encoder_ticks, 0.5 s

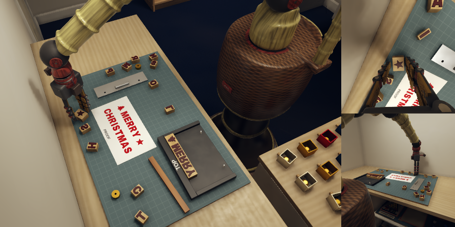R joints 12 53 19 54 0 54 -129, 785 -157 47, 0 0 -100, -89 -46 0, 44. Torso joints 245. Base. Camera 821 562 887, -31 -51 -80, -86 52 0
2183,2655,2259,2664,2050,2657,576,44,245,0,0,2048

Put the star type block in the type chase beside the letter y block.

2183,2652,2264,2669,2048,2647,578,30,245,0,0,2048
